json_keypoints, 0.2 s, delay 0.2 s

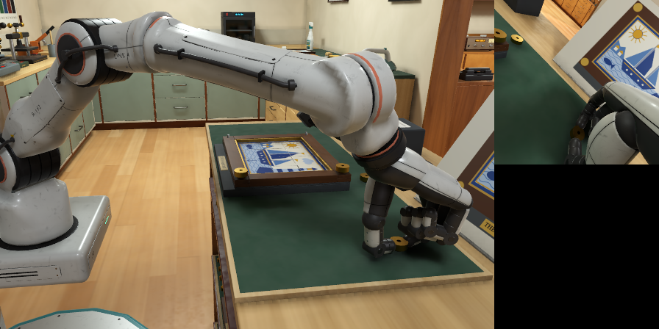R 726 -367 5, 1 0 -100, 97 26 1, 7, tips 24 46 153, 25 88 155, 9 62 94, -14 59 84, -30 58 76. Base. Camera 427 -855 346, 12 93 -36, 99 -13 1
{"arm": {"points": [724.7, -367.1, 125.3, 713.0, -370.9, 5.1, 739.3, -364.0, 5.4], "thumb": [24.0, 46.2, 153.4], "index": [25.1, 87.7, 154.9], "middle": [9.3, 61.8, 93.6], "ring": [-14.0, 58.6, 83.6], "little": [-30.4, 58.2, 75.6]}, "base": [0.0, 0.0, 0.000]}

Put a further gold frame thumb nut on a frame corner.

{"arm": {"points": [724.9, -367.4, 138.5, 716.5, -370.3, 18.4, 735.9, -365.2, 18.6], "thumb": [26.2, 61.0, 147.9], "index": [28.0, 72.8, 149.2], "middle": [9.4, 64.1, 89.0], "ring": [-14.9, 61.2, 79.2], "little": [-30.4, 59.2, 72.6]}}
